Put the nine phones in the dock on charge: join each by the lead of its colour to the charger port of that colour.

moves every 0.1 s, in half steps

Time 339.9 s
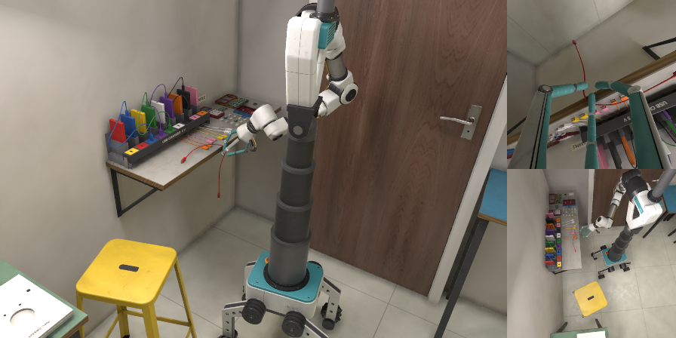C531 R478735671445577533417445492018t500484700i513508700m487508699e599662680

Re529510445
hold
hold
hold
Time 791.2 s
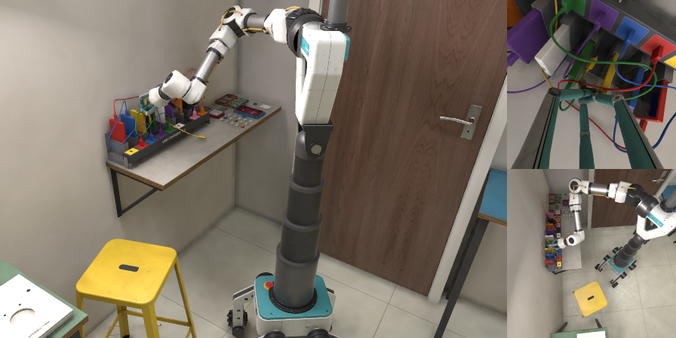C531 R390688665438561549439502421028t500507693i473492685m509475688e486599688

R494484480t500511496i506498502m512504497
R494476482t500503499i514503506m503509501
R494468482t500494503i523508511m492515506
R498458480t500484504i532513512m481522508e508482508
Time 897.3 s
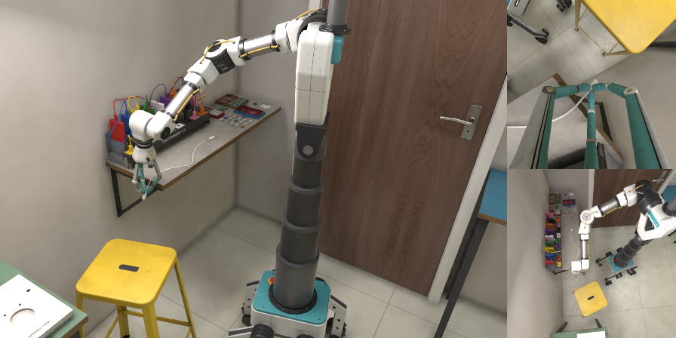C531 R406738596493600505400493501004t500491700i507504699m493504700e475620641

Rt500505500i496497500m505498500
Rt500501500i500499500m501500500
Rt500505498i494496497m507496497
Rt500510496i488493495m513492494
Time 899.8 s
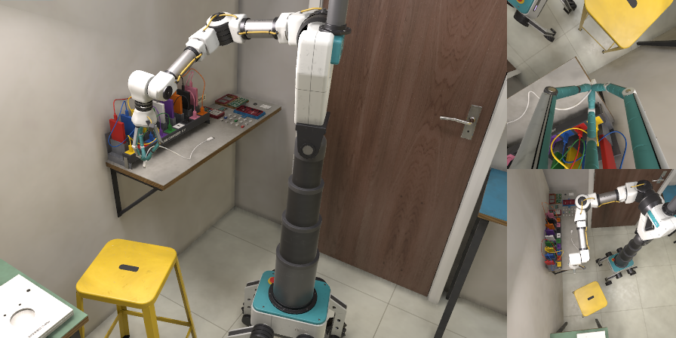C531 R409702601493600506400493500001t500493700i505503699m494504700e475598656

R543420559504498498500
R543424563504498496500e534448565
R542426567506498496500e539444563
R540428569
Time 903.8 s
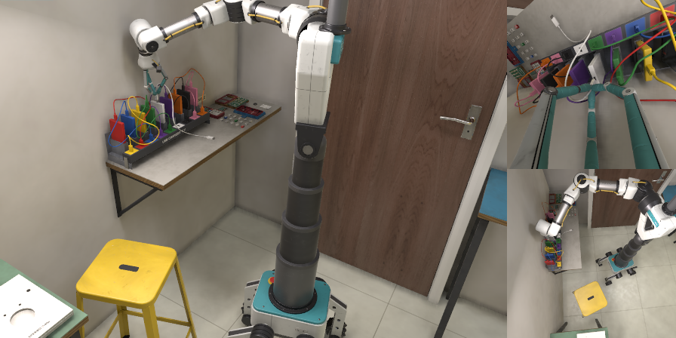C531 R402674686503593535401509485001t500493700i505503699m494504700e488582676

hold
hold
hold
hold
R502500498498500498500t500510496i489493495m513492494
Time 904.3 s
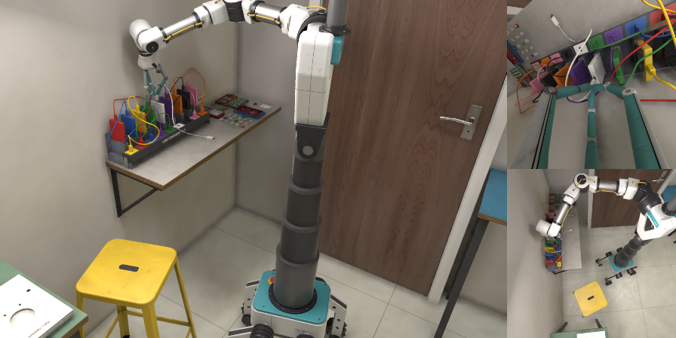C531 R402674686503593536401508485001t500493700i505503699m494504700e488581676

R502504500496502496500
R502506500
R502506500
R504504498
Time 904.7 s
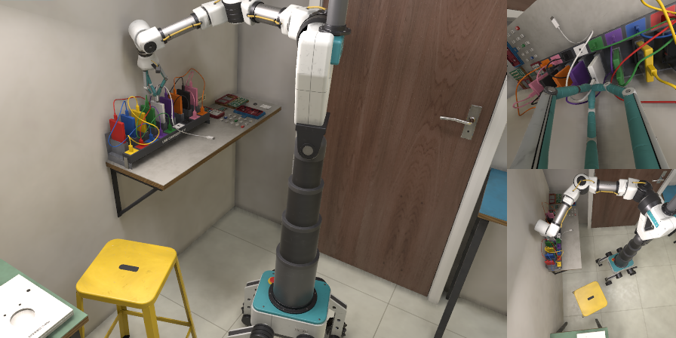C531 R402675687505594534401510486001t500493700i505503699m494504700e487582675

R504504498498500502500
R504504500492498506500
R506502504484498512500t500512496i487492495m515491494
R508500506480498516500t500513495i486491494m517490493
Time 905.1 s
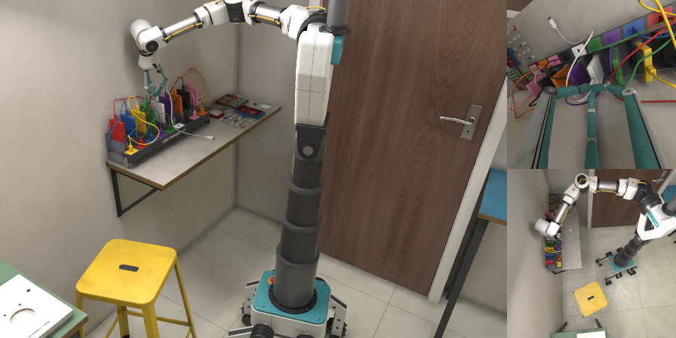C531 R402676687502595530401507485001t500493700i505503699m494504700e490583678

R510500506476498519500t500514495i484491493m518489492
R508500506476496519500
R508500506476494519500
R500502506484488514500e533506529
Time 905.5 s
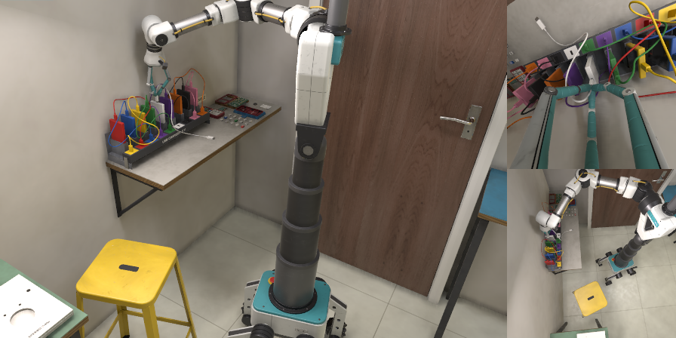C531 R403676687491598517402494483000t500493700i505503699m495504700e499583686

R496502506490484508500
R496502500496488502500
R502502494498500500500
R512502488500518500500
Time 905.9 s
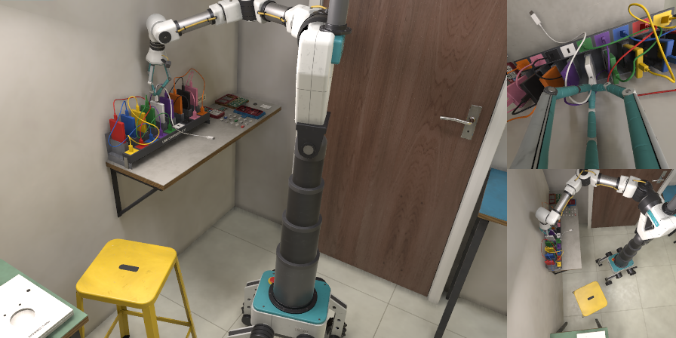C531 R402676688487598513403490478000t500493700i505503699m495504700e501583688

R518502484500528500500
R514504488
R506504494500506500500
R498504500500494500500
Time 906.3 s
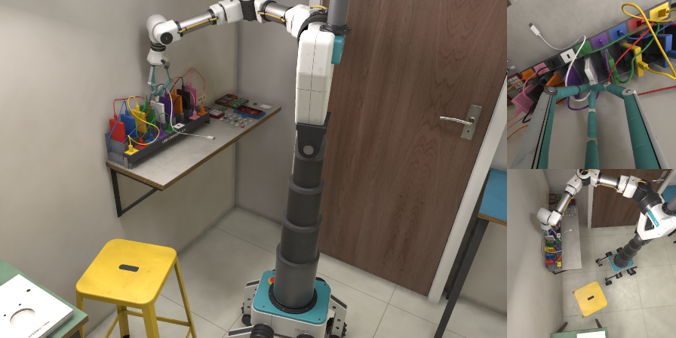C531 R404676687488598514401490489000t500493700i505503699m495504700e501583688

R496504502500488500500
R496504500
hold
hold
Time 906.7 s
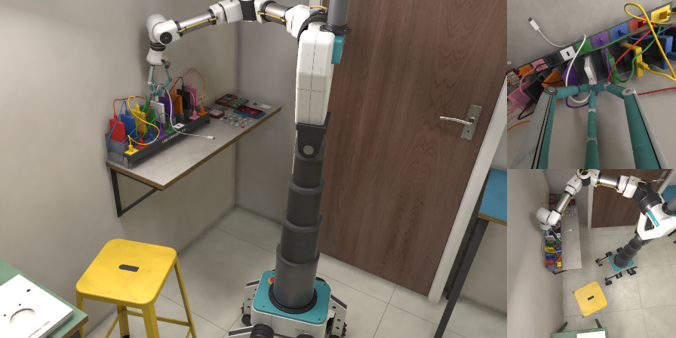C531 R403676687487598514402489484000t500493700i505503699m495504700e501583688

hold
hold
R502508494
R500512492
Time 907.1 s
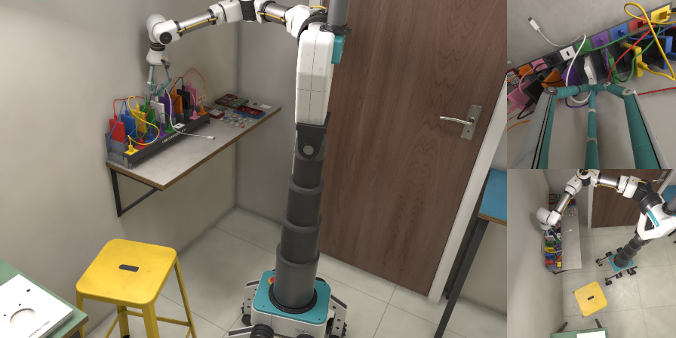C531 R402676687487598514402489484000t500493700i505503699m495504700e501583688

R500514492
R502516494
R502520498
R502522498
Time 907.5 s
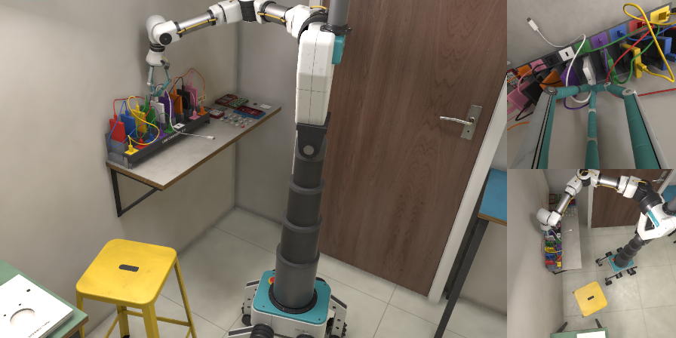C531 R402676686487598514402489484000t500493699i504504699m495505700e501584688

R502524498
R502526498
R502526500
hold
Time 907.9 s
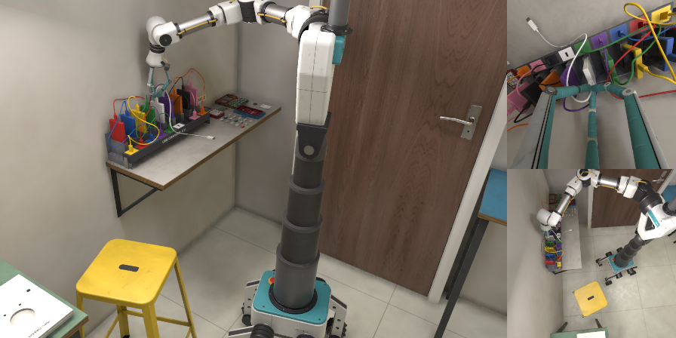C531 R402677686487598514402489484000t500493699i504504699m495505700e500584688

hold
R502512498
R502506498i485490493m516488492e498496500
R502500500t500508497i491493496m510492495
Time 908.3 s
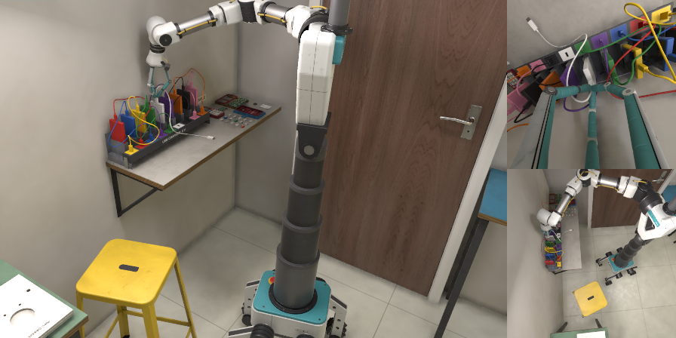C531 R402677687487598514402490484000t500493699i504504699m495505700e500584688

R502494498t500498499i502500499m499498498
R504494498t500491500i509504500m491503499
R504494498t500491500i510506500m490504500
Rt500492501i508505501m491504501
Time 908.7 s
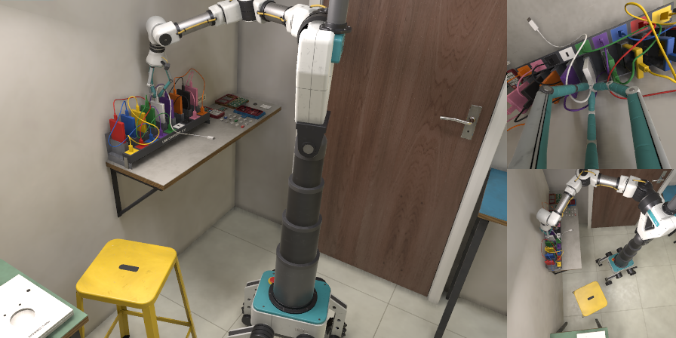C531 R402677687488598513402490484015t500485699i511507699m488507699e501583688

Rt500498501i503502501m497502501
hold
Rt500501500
Rm501499500
R502494496
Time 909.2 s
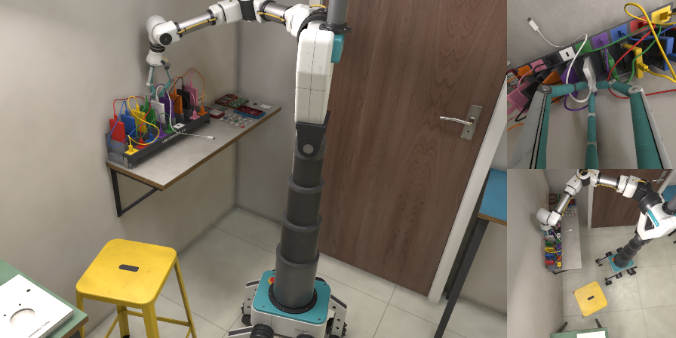C531 R402677687487598513402490484021t500484700i514509700m485509700e501583688

R504476496
R506456494
R508438492
R514426490
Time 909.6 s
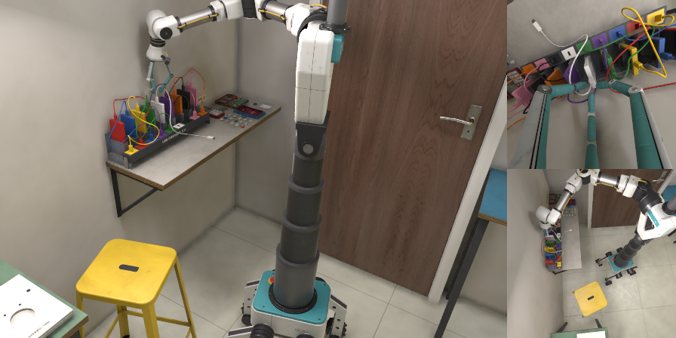C531 R403672687487598513402490484020t500484700i514509700m486508700e502581689

R526414489500496498500
R544410489500490498500e537460523
R576430492498476494500e563466537
R606460496496460492500e585482550
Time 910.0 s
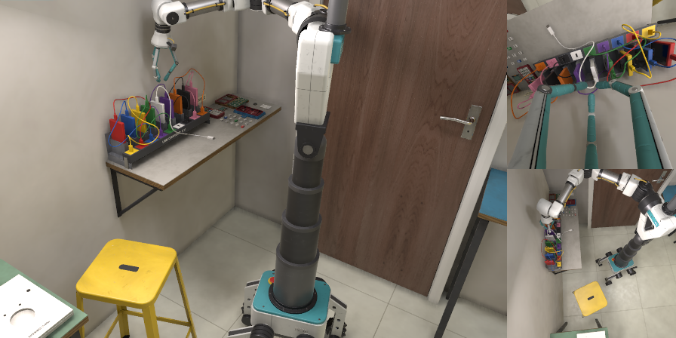C531 R409658685487598513403490478020t500484700i514509700m486508700e509574693

R626488501494448488500e603502556
R632504505494442488500t500503500i497498500m503499500e605510552
R632516505494438486500t500505500i495497500m504498500e607516547
R632522505496434486500t500505500m504497500e601518538
